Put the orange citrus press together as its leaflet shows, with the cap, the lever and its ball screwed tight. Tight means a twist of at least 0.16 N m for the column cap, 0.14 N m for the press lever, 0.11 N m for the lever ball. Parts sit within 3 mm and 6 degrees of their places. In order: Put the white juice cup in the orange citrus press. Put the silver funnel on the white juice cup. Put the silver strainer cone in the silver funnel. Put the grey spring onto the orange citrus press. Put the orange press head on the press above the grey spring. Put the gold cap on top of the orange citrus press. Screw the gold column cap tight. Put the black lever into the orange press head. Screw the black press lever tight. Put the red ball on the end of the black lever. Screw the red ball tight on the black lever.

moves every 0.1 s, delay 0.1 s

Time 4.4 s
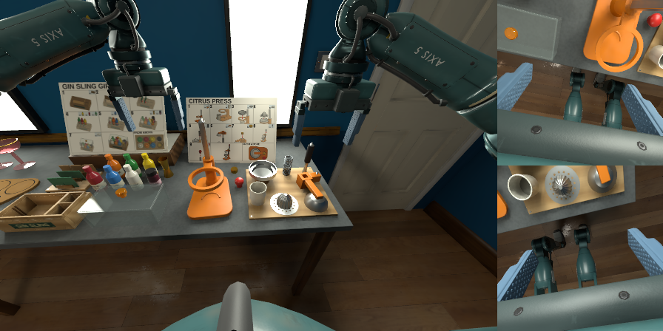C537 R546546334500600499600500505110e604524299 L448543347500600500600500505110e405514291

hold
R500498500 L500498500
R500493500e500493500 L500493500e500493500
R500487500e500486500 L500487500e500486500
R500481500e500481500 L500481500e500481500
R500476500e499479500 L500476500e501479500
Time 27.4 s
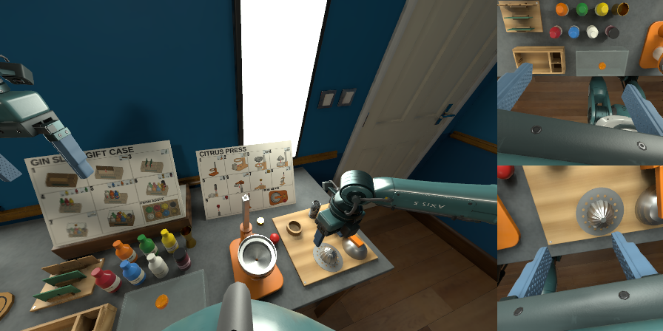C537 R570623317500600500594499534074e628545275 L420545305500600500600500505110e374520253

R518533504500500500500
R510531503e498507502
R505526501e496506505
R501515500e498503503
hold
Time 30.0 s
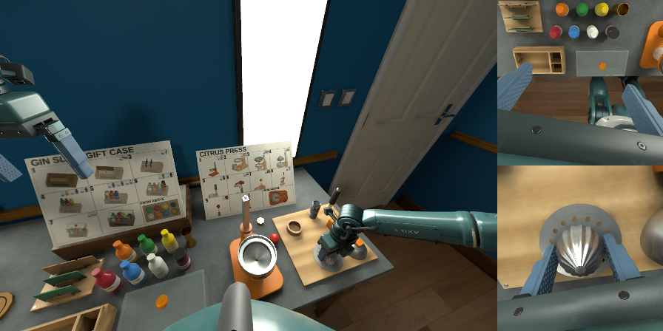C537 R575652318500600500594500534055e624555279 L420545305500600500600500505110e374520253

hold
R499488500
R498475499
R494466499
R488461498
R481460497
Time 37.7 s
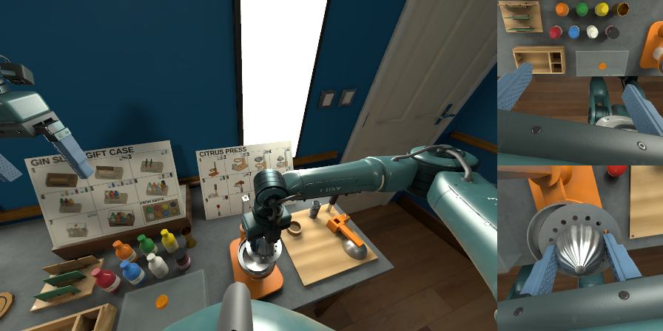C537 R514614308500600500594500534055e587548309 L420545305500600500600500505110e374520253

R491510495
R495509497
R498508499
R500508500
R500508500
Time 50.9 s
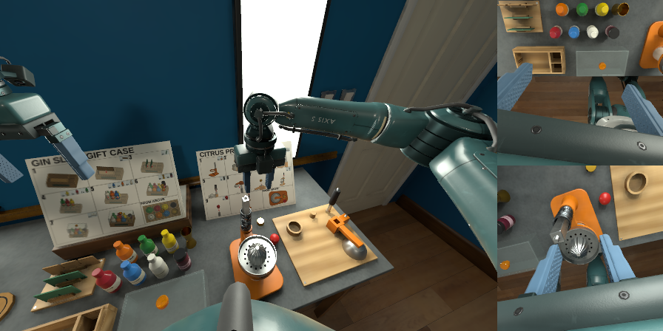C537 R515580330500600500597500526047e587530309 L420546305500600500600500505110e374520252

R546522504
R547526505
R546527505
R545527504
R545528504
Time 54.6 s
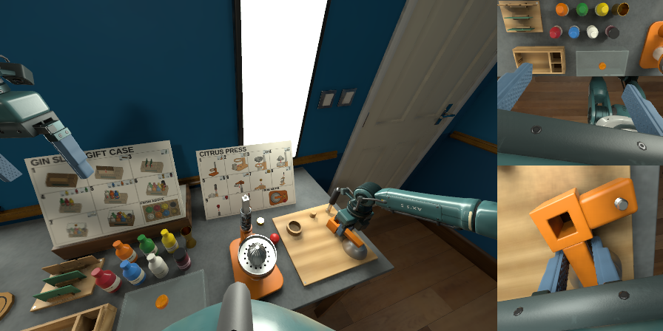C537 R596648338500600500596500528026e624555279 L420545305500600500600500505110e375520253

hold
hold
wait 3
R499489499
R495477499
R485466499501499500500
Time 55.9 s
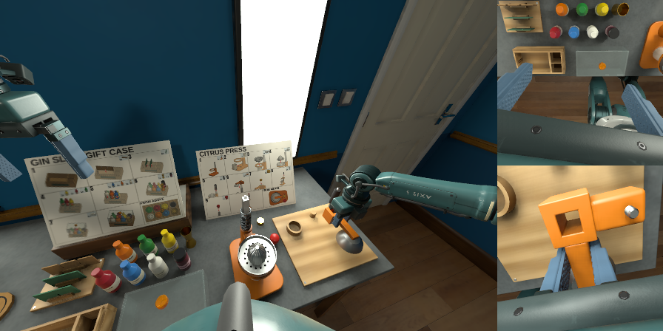C537 R579624335500600500596500529024e625547279 L420545305500600500600500505110e374520252

R461464493
R461465493501499500500e490488515
R461465493e488486517
R461465493500499500500
R461465494
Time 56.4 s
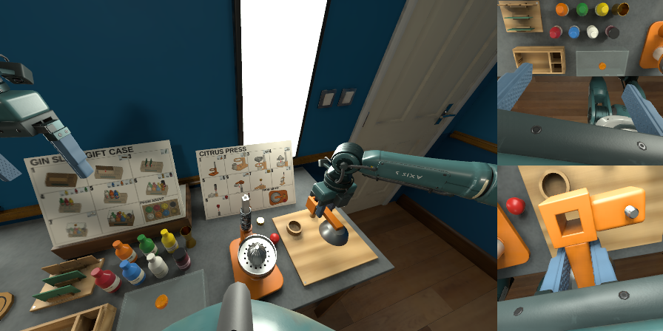C537 R560606332501600500595499531024e619541288 L420544305500600500600500505110e375520253

R461465494500499501500
R462465493500498501500
R462465493
R461466493
R461466494
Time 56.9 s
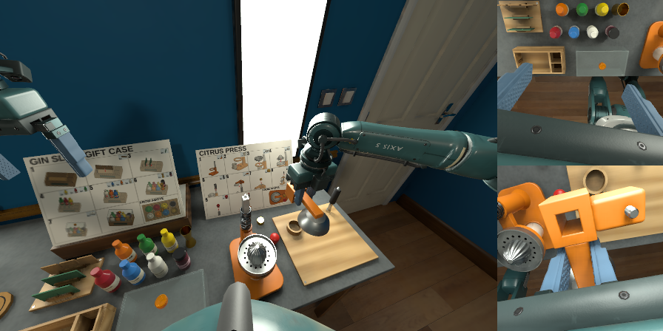C537 R537586328500600499595500533024e606533299 L420544305500600500600500505110e375520253

R464469494501499500500
R468473494
R473480495
R479487497500499500500e483488507
R489493499e490493504
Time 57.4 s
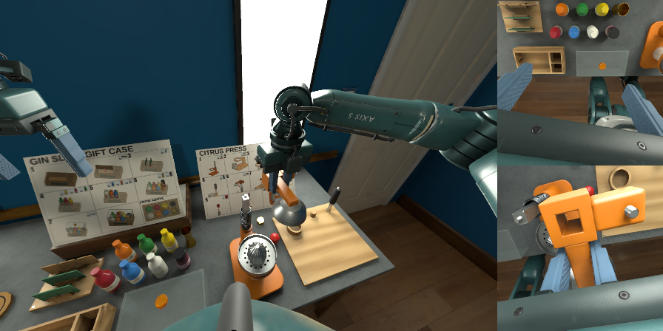C537 R521574325500600500594500534024e593526306 L420544305500600500600500505110e375519253

R497497499e498498501
Re500501500
hold
R498498500
R490500496
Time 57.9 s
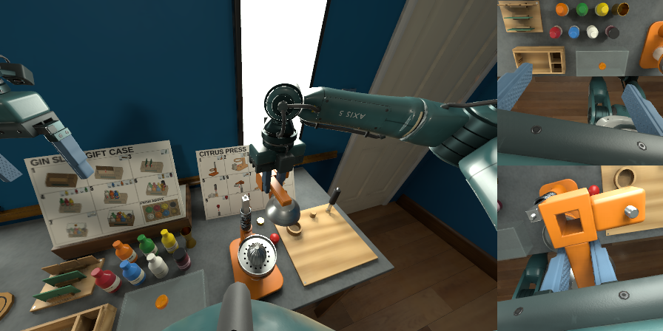C537 R519574325500600500594500534024e592527307 L420545305500600500600500505110e374520252

R481503492
R475505489
R473507489
R479509491
R487510495
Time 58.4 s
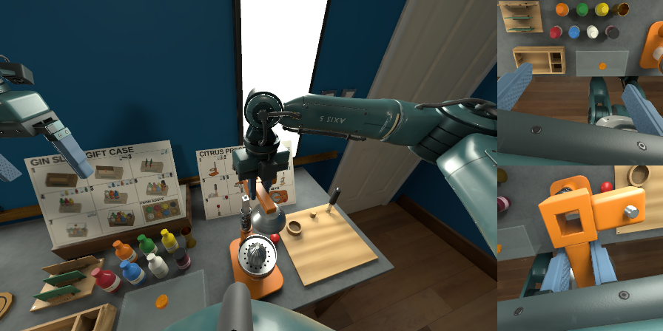C537 R507578320500600500594500534024e582528310 L420545305500600500600500505110e375520252

R494509498
R498508499
R500508499
R501507500
R500503500
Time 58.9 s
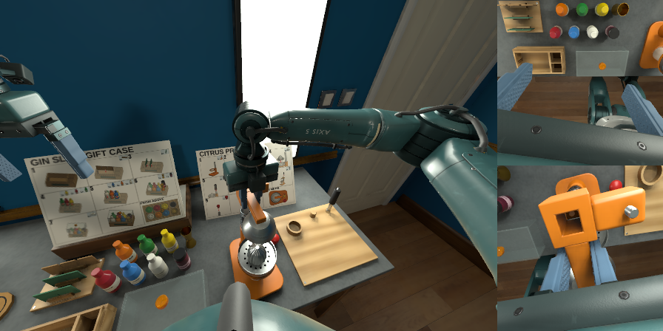C537 R506584319500600500594500534024e580531311 L420545305500600500600500505110e375520252

R500499500501501500500
R500498500
hold
R500500500
R500510500
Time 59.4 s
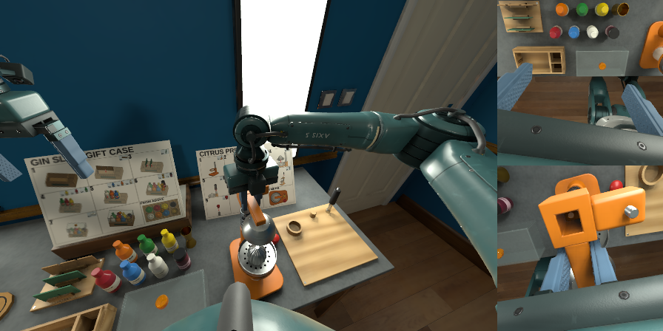C537 R506584319500600500594500533024e580531311 L420545305500600500600500505110e375520252

R500520500e499508501
R500522500e499509501
R500518500e501506500
R500513500
R501507500
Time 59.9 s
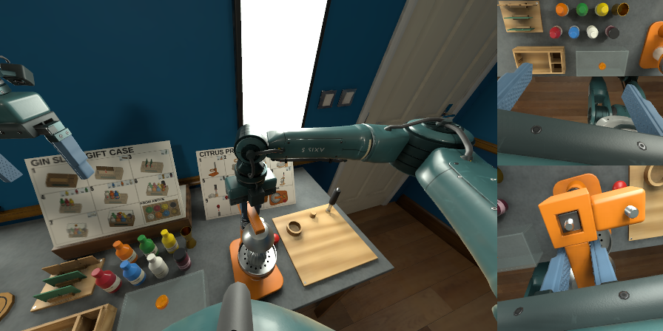C537 R506594319500600500594500533024e580535311 L420544305500600500600500505110e375520253

R500502500
hold
hold
hold
R500503500499500500516
hold
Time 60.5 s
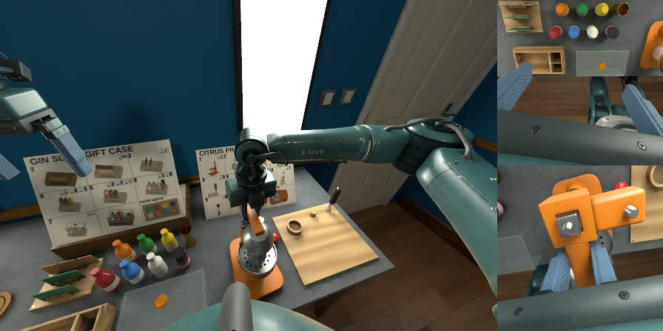C537 R506595320500600500594500533026e581535312 L420544305500600500600500505110e375520253

hold
hold
hold
hold
R501488500
R501475500500501500500
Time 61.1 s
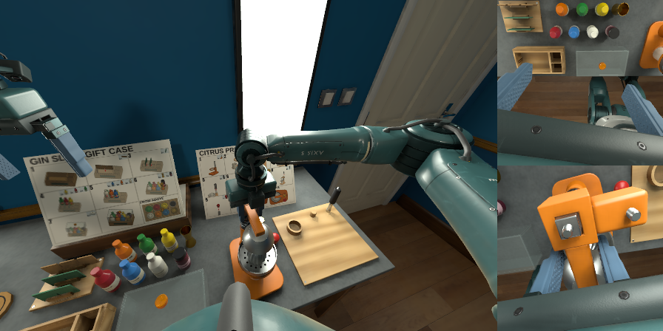C537 R506595319500600500594500533040e581535311 L420544305500600500600500505110e375520253

R500468501500506500500
R501466504500513500510
R503470510500517500500
R506477518500519500500
R509487526500522500500
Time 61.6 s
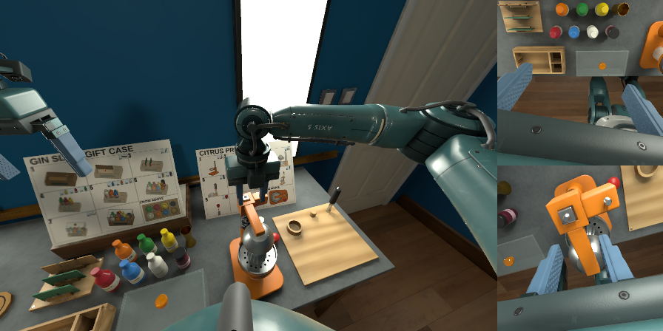C537 R507577324500600500600500510050e581527310 L420544305500600500600500505110e375520253

R511497533500523500500
R512506537500525500500
R512512538500527500500
R512518535500527500500
R510524531500526500500
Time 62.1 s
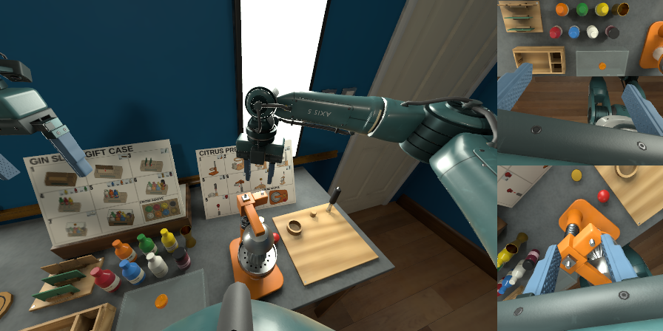C537 R514581343500600499593500462050e581529311 L420544305500600500600500505110e375520253

R508531526501526500500
R507536521501527500500
R505542517501529500500
R504547513501529500500
R502551508500518500500e496521500
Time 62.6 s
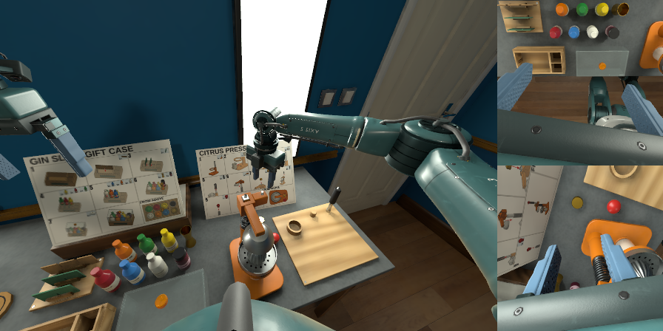C537 R517602354500600500561500421050e579539312 L420544305500600500600500505110e375520253

R501552505500506501500
R500553503
R500553501
R500550500
R500546500
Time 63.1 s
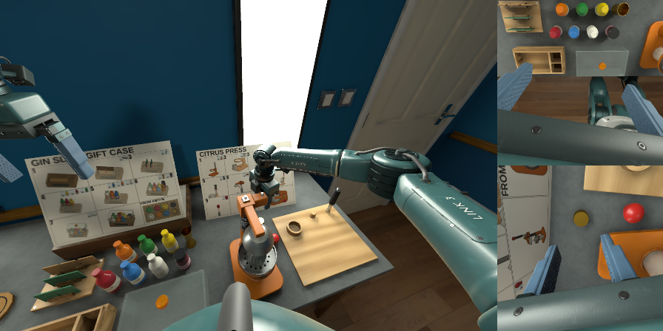C537 R518629355500600499556500417050e575555311 L420546305500600500600500505110e374520252

R500538500
R500529500
R500516500
hold
R500500500
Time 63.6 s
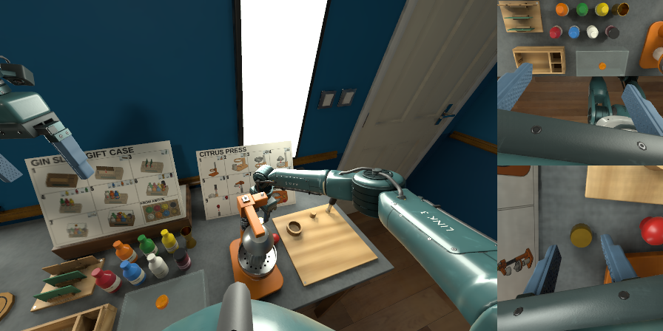C537 R518645355500600500556500417050e571562310 L420545305500600500600500505110e374520252

hold
R500501500
R500510499
R500520498
R500523498
R500519500
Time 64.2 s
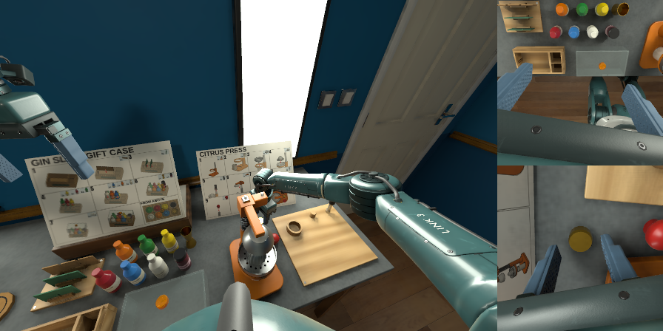C537 R518651355500600500556500417050e569565309 L420545305500600500600500505110e374520253

R500510500
R500503500
hold
R500500500500500500460
R500500500500500500460
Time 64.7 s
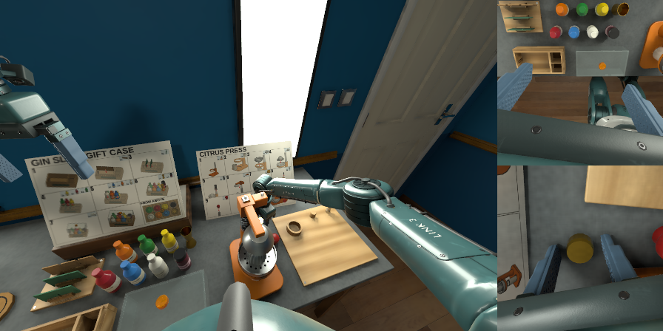C537 R518655355500600500556500417050e568567309 L420545305500600500600500505110e374520253

R500500500500500500460
R500500500500500500461
hold
hold
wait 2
R500488500
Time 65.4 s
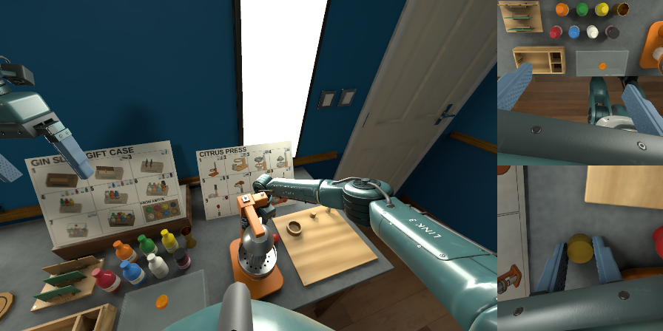C537 R518655354500600500557500417031e568567309 L420545305500600500600500505110e374520253

R500476500
R500464501
R500457499
R500451500
R500449500
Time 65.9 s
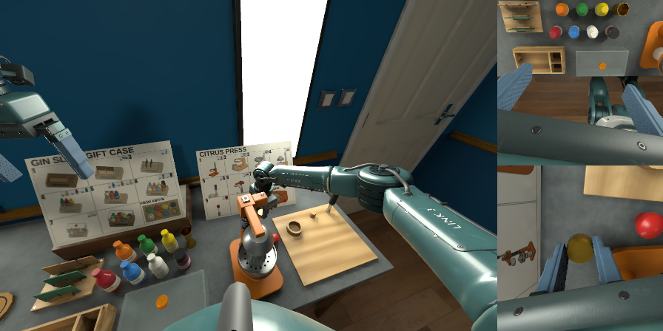C537 R518632355500600500557500418031e575556311 L420545305500600500600500505110e374520252

R500449499
R500449499
R499449498500498499500
R498450497500493499500
R496454496500476500500
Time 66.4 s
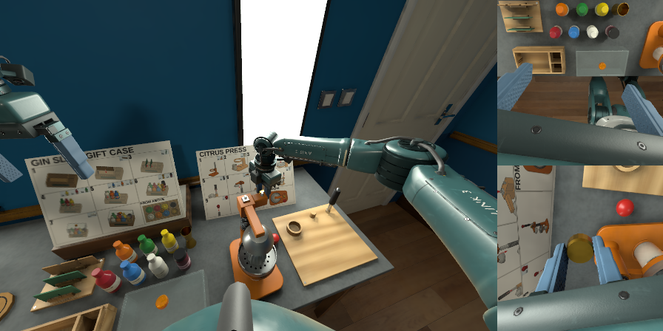C537 R517604354500600501564500423031e579542312 L420545305500600500600500505110e374520252

R495460495500460500500
R494464492499453499500
R492465489499451499500
R488469485500452500500
R486473482500453500500e494484500
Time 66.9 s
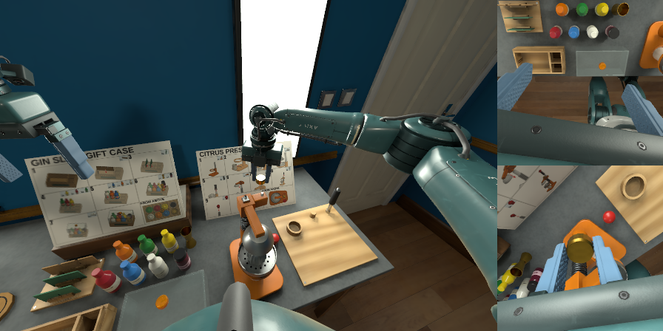C537 R512585348500600500600500501031e579533312 L420545305500600500600500505110e374520252

R483479479500454499500
R480484475500453499500
R479488473500453500500
R479491473500454500500
R482496477499461500500
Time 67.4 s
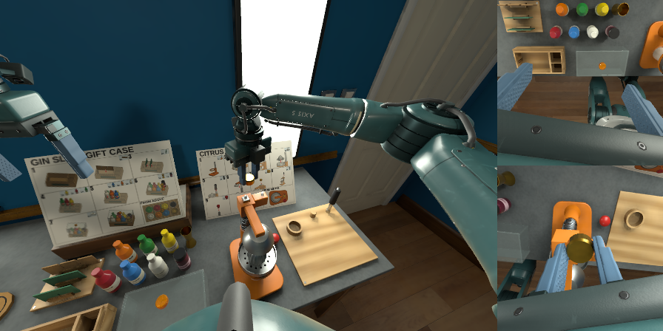C537 R502578335500600501569500573031e574528312 L420545305500600500600500505110e374520253

R486500483499470500500
R492501491500483500500
hold
hold
R500500500500500500500
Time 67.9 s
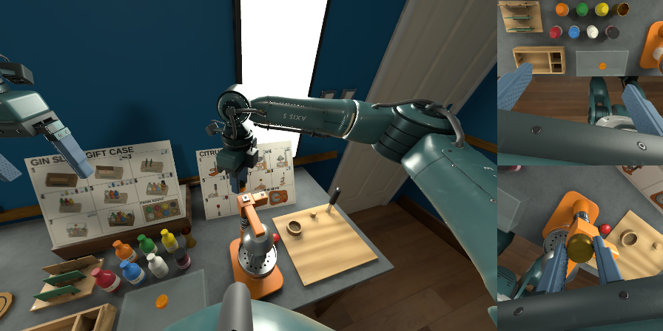C537 R498578331500600500545500589031e571529313 L420545305500600500600500505110e375520253

R501501500
R506505497
R511509495
R510510495
R506509497
R502508499
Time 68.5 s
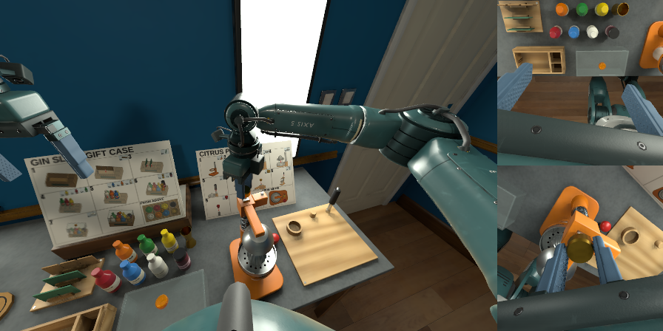C537 R502582329500600500545500589031e575531312 L420545305500600500600500505110e374520253

R500507500
R500507500
R500507500
hold
hold
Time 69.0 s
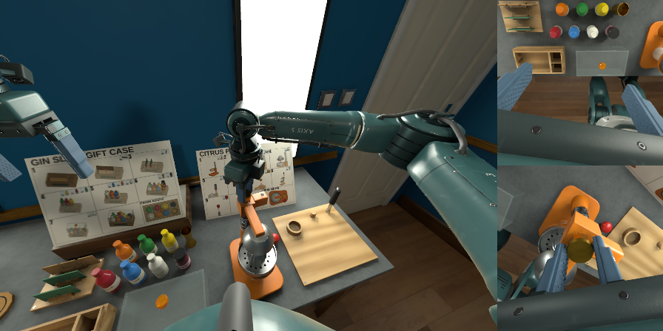C537 R502585329500600500545500589031e576533313 L420545305500600500600500505110e374520253

hold
R500503501500522500500
R500503501500544500500
R500503500500552500500e499497500
R500503500500553500500
R500503500500554500500
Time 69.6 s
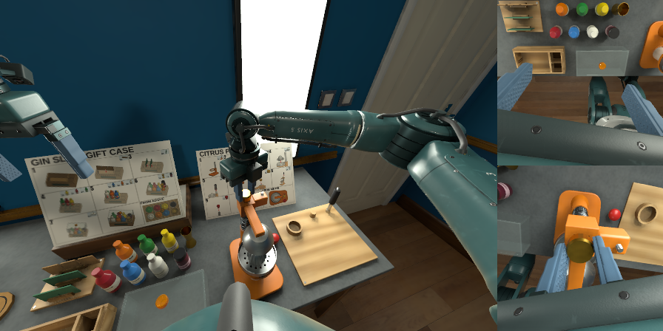C537 R502585329500600500593500538031e575531313 L420545305500600500600500505110e374520253

R500503500500554501500
R500503500500554501500e502496499
R500503500500553501500
R500503500500553500500
R500503500500554501500
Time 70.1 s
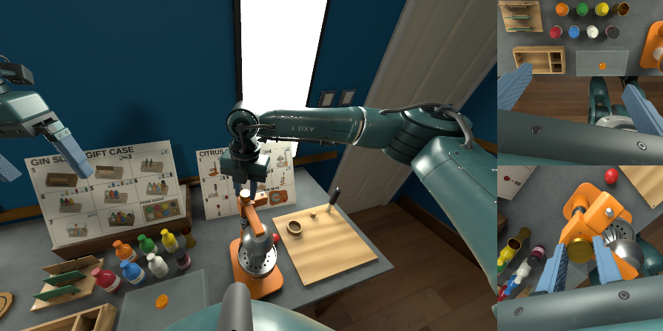C537 R502585329500600500587500451031e576529312 L420545305500600500600500505110e374520253

R500503500500554501500
R499503500500553500500
R499503500500553500500
R499503500500554501500e500494499
R499503501500554501500
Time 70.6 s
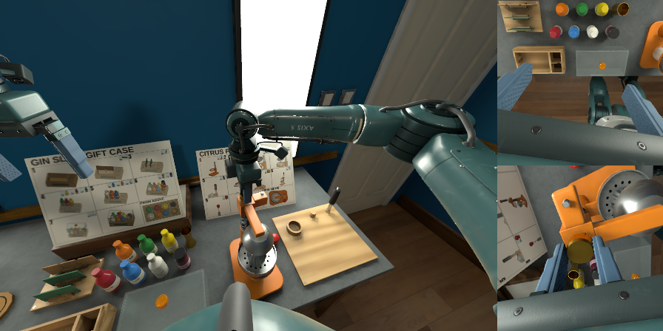C537 R502585329500600500496500400031e575527312 L420545305500600500600500505110e374520253

R499503501500553501500
R499503501500553500500
R499503501500554500500
R499503501500554501500
R500503501500554501500
